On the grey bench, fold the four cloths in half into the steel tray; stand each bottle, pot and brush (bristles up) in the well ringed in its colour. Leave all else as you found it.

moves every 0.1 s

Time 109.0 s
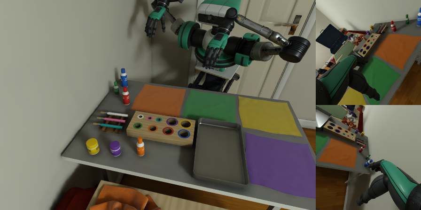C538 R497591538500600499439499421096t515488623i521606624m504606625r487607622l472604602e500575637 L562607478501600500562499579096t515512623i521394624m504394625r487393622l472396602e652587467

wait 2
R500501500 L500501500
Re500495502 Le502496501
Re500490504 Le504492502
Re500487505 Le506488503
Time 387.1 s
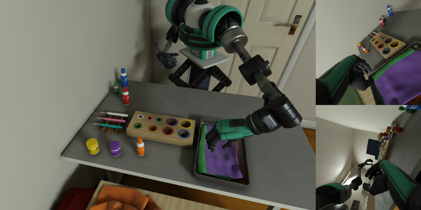C538 R517617515569452446445514417018t515530625i521563625m504563625r487563621l472566610e524630640 L544625359490599503594510468021t515471624i521436625m504435625r487435622l472433609e589592426

B540467501
B536471501
B529477500
B520484500
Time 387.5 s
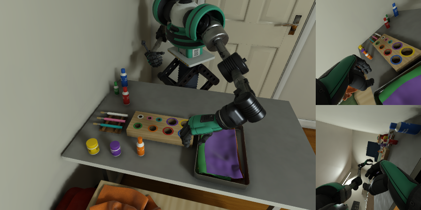C538 R498617519569452446446514417018t515530625i521563625m504563625r487563621l472566610e506630644 L525625364490600503594510469021t515471624i521436625m504435625r487435622l472433609e571592430

R504499499500500500500 B510492500
R504499499
hold
hold
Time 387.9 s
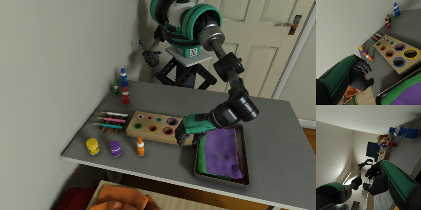C538 R496617520569452446446514417018t515530625i521563625m504563625r487563621l472566610e503630645 L522625364490599503594510469021t515471624i521436625m504435625r487435622l472433609e568592431

hold
hold
hold
hold
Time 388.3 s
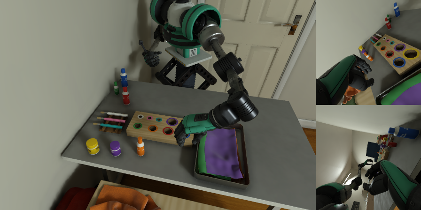C538 R496617520569452446446514417018t515530625i521563625m504563625r487563621l472566610e503630645 L522625364490599503594510469021t515471624i521436625m504435625r487435622l472433609e568592431

L497499501500498500500t500502500i500498500m500499500r500498500l501498500
L491499502500496499500t500507500i500492500m500493500r500493500l501492500
L484498503500493499500t500512500i500487500m500488500r500489500l500487500
L479497504500490499500t500516500i500484500m500484500r500484500l500485500
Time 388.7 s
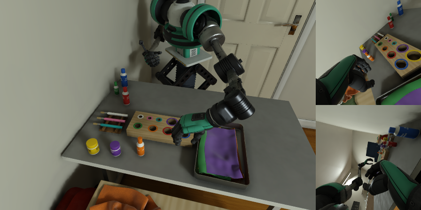C538 R496617520569452446446514417018t515530625i521563625m504563625r487563621l472566610e503630645 L519625365491600502596509474034t515478625i521428625m504428625r487428622l473426609e569594432

L474497504500488498500t500513500i500487500m500487500r500487500l500487500
L471497505500486498500
L468496506500485498500
L467496506500484498500
